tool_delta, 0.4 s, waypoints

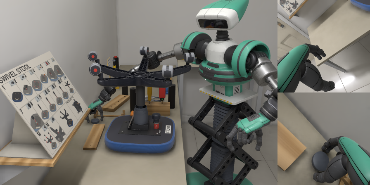R -291 754 1708, 0 100 1, -99 0 -16, 68, tips 15 6 125, 24 89 126, 6 89 125, -10 40 66, -21 39 60. L 362 518 914, -1 100 -1, 100 0 -10, 72, tips 15 -3 124, 24 -90 125, 7 -90 125, -10 -40 66, -21 -39 59. Base. Camera 777, -1 32 95, 100 2 0

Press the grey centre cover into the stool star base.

R500500502500500500488t500505500i500493500m500491500r500500500l500500500 L500500500t500500500r500500499l499500500 B500500500
